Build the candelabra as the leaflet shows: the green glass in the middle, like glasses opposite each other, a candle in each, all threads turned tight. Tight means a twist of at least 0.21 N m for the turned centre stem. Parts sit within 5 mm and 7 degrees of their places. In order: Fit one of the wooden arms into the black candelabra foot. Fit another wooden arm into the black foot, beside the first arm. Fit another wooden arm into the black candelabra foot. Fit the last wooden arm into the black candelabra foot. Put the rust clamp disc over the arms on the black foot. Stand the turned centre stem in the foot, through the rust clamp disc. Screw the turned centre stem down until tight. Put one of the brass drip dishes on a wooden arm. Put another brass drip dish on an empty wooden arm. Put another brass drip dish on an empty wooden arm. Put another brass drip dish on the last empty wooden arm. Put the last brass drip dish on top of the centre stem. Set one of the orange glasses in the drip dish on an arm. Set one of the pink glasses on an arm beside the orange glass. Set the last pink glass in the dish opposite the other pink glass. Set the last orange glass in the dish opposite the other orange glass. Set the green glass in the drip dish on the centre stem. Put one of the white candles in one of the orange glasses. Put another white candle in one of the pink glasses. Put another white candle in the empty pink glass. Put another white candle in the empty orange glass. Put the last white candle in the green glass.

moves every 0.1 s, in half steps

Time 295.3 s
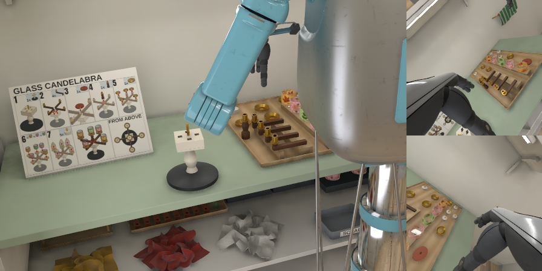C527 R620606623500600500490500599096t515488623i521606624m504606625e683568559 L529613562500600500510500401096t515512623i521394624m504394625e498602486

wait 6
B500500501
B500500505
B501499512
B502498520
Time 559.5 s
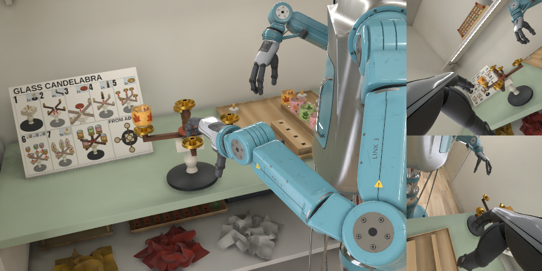C527 R537637607500600501437501422069t515505624i524589625m507589625e614618615 L493631492468583547547556432096t515512623i521394624m504394625e561620396

R592546546499484498500e581476478
R591548544499484498500e574472482
R591548544500484500500e564474479
R588550542500484500500e559466484
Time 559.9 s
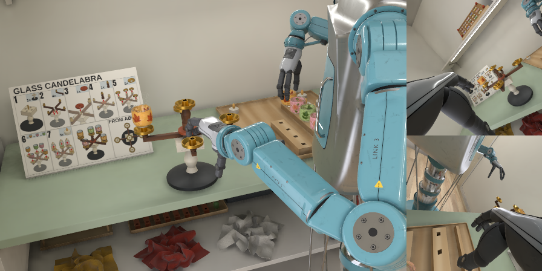C527 R557647617500600500447500415069t515505624i524589625m507589625e630614610 L493631492468583547547556432096t515512623i521394624m504394625e561620396

R588552542502484499500e549466488
R582554541502484499500
R574556536500486500500
R557550528499490498500
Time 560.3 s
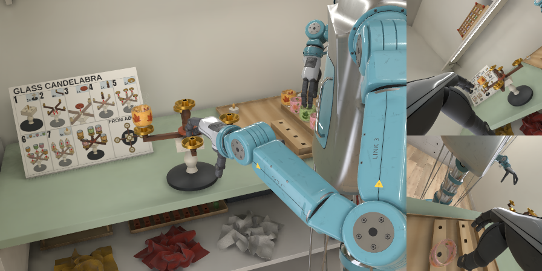C527 R577660626499600500458499409069t515505624i524589625m507589625e638609607 L493631492468583547547556432096t515512623i521394624m504394625e561620396

R537542517501494497500
R517526508
hold
R500500500
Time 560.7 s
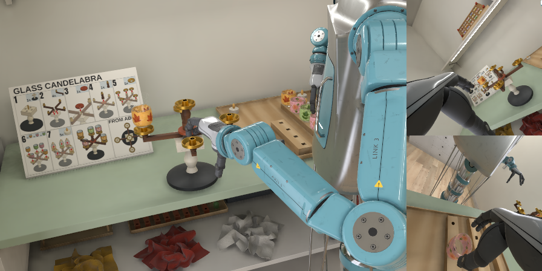C527 R582666629500600500461500408069t515505624i524589625m507589625e639609606 L493631492468583547547556432096t515512623i521394624m504394625e561620396

hold
hold
R500500500
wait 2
R500514500500498500500
R499528503
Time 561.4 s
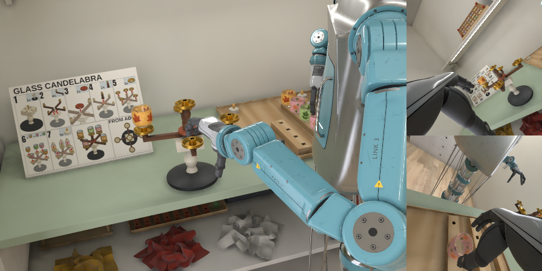C527 R582667629500600500461500408069t515505624i524589625m507589625e638609606 L493631492468583547547556432096t515512623i521394624m504394625e561620396

R499540503
R498546501
R500540500
R500528500t500503500i500497500m500497500
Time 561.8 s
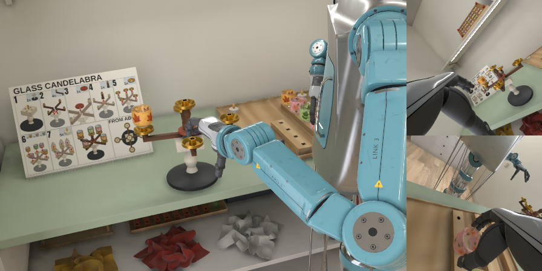C527 R582676629500600500462500408069t515505624i524589625m507589625e636612606 L493631492468583547547556432096t515512623i521394624m504394625e561620396

R500516500t500505500i500495500m500495500
R500508500t500505500m500495500
Rt500505500i500495500m500495500
Rt500504500i500495500m500495500
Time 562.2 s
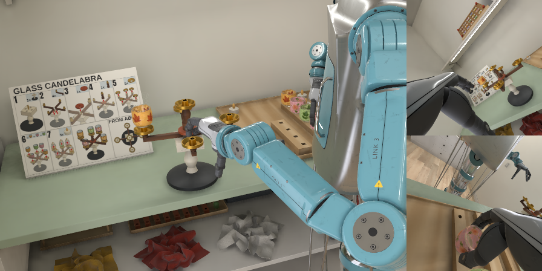C527 R582678629500600500462500408057t515510624i524583625m507583625e635613606 L493631492468583547547556432096t515512623i521394624m504394625e561620396

Rt500504500i500495500m500495500
Rt500504500i500495500m500495500
Rt500499500i500495500m500499500
Rt500501500i499499500m500499500
Rt500506499i499499499m500497499
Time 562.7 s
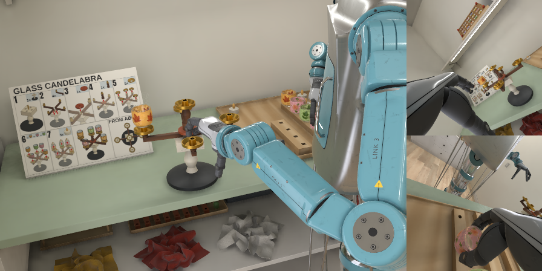C527 R582678629500600500462500408053t515511624i524579626m507580626e635613606 L493631492468583547547556432096t515512623i521394624m504394625e561620396

Rt501511499i499497500m500496499
R500498500t501511499i500495500m500495499
R500482500t500511499i500494500m500494499
R499466498
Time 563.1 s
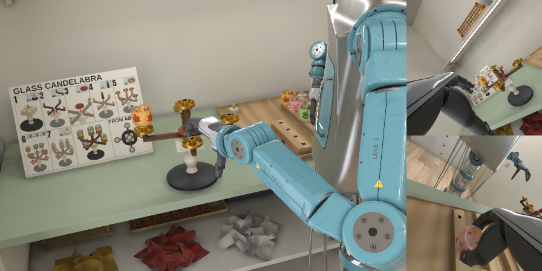C527 R582677629500600500462500408051t515513624i524579626m507579625e636612606 L493631492468583547547556432096t515512623i521394624m504394625e561620396

R489454493
R472444485i499494499
R450438473
R432436460
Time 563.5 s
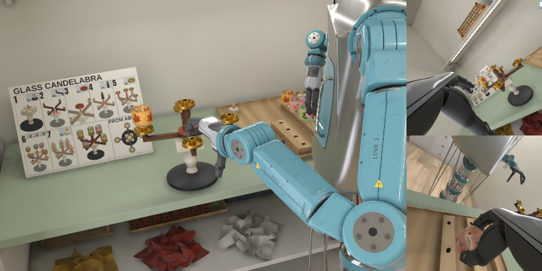C527 R576665626500600500462500408050t515513624i524579625m507579625e636610607 L493631492468583547547556432096t515512623i521394624m504394625e561620396

R424438451
R423440449
R422442447
R423444445
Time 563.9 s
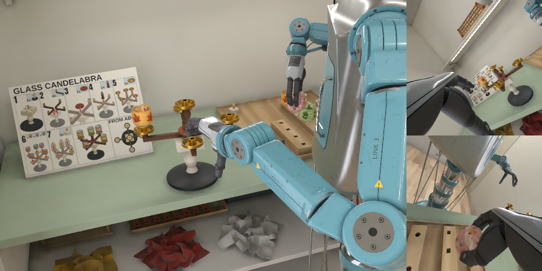C527 R559652615500600501462501408050t515513624i524579625m507579625e629611613 L493631492468583547547556432096t515512623i521394624m504394625e561620396

R422448443
R422450443499500503500
R422450440
R423452437
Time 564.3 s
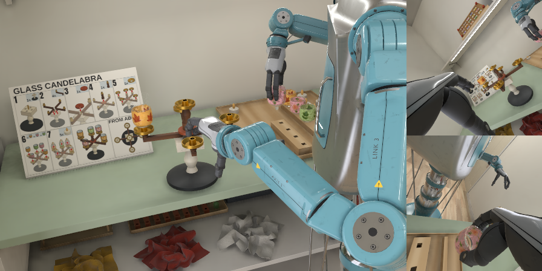C527 R544642604500600501462501408050t515513624i524579625m507579625e616611621 L493631492468583546547556432096t515512623i521394624m504394625e561620396

R423454437
R422456436e405490529
R423458433e397494517
R423462430e392500504
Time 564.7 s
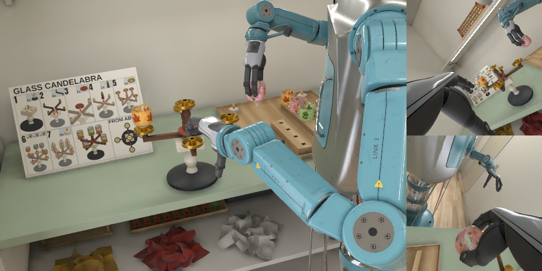C527 R526631588500600501462501407050t515513624i524579625m507579625e595608628 L493631492468583546547556432096t515512623i521394624m504394625e561620396

R422464428e387508488
R421466427e383514472
R422468424e386514458
R425472422e392510448
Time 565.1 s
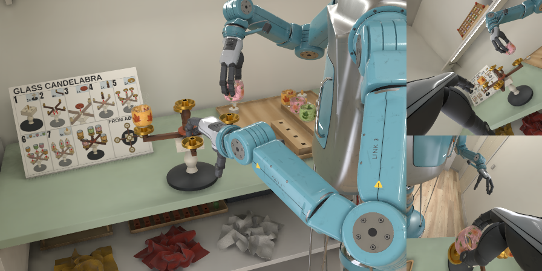C527 R509624572500600501462501408050t515513624i524579625m507579625e570610623 L493631492468583546547556432096t515512623i521394624m504394625e561620396

R426476419
R427482418
R429488417
R431498416
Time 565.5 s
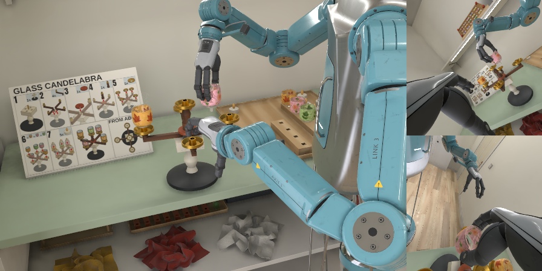C527 R493620554500600501462501407050t515513624i524579625m507579625e549610610 L493631492468583546547556432096t515512623i521394624m504394625e561620396

R438514421
R448528431
R467538455
R483538477
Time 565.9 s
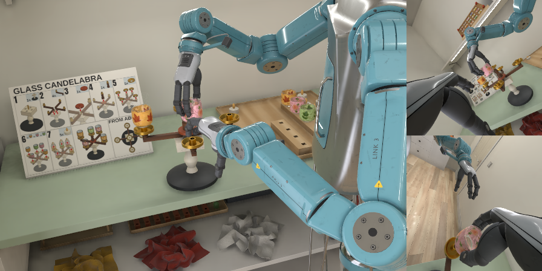C527 R482625540500600501462501407050t515513624i524579625m507579625e540610598 L493631492468583547547556432096t515512623i521394624m504394625e561620396

R496524493
hold
R500502500
hold
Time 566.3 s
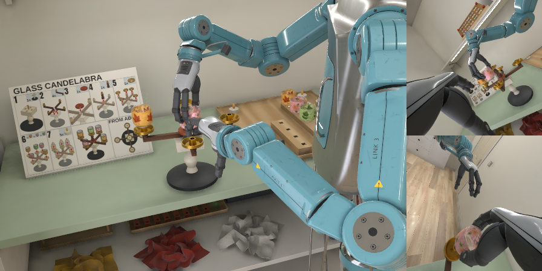C527 R481628539499600500462500408050t515513624i524579625m507579625e541611597 L493631492468583547547556432096t515512623i521394624m504394625e561620396

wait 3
R500502500
R500506500
R501510502499500498500
R501512502
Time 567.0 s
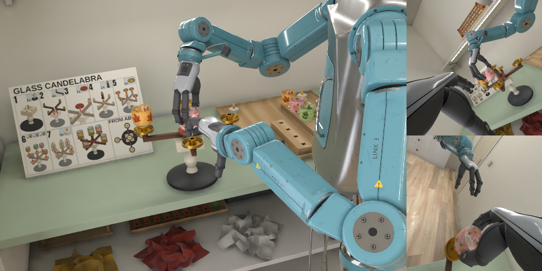C527 R481629539499600500462500408050t515513624i524579625m507579625e541612598 L493631492468583547547556432096t515512623i521394624m504394625e561620396

R500510500
R500510500
R500510500
R500512500
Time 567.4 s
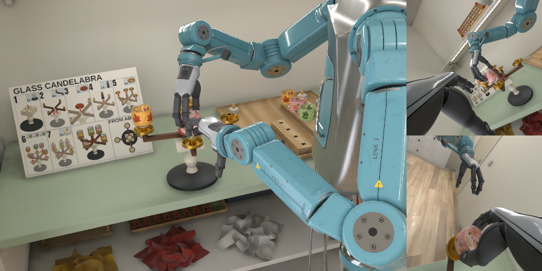C527 R481631539500600500462500408050t515513624i524579625m507579625e542613598 L493631492468583547547556432096t515512623i521394624m504394625e561620396

R500512500
R500510500
R500510500
R500510500
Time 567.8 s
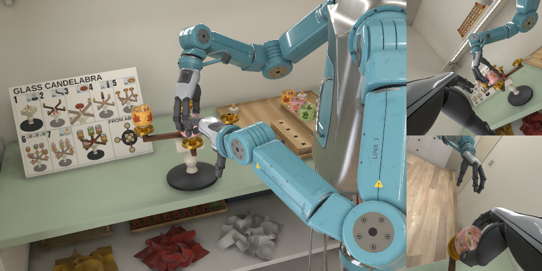C527 R481634539500600500462500408050t515513624i524579625m507579625e543614597 L493631492468583547547556432096t515512623i521394624m504394625e561620396

R500510500
R500510500
hold
hold
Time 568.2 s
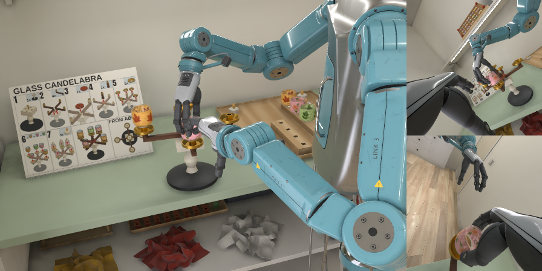C527 R481636539500600500462500408050t515513624i524579625m507579625e543614597 L493631492468583547547556432096t515512623i521394624m504394625e561620396

R500500500
hold
hold
Rt502511499i500495500m499494499
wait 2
Rt500507500i500497500m500497500
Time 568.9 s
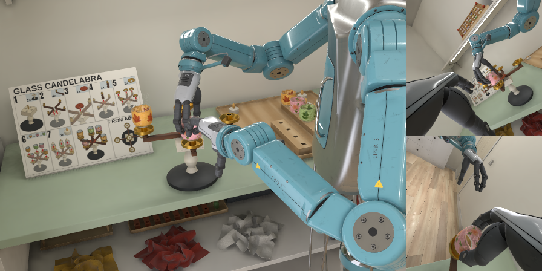C527 R481636539500600500462500408050t516513624i524579626m506578625e543614597 L493631492468583547547556432096t515512623i521394624m504394625e561620396

Rt499501500i500499500m500499500
Rt499499500i500501500m500501500
Rt500499500i500502500m500502500
Rt500498500i500503500m500502500
Rt500498500i500503500m500503500
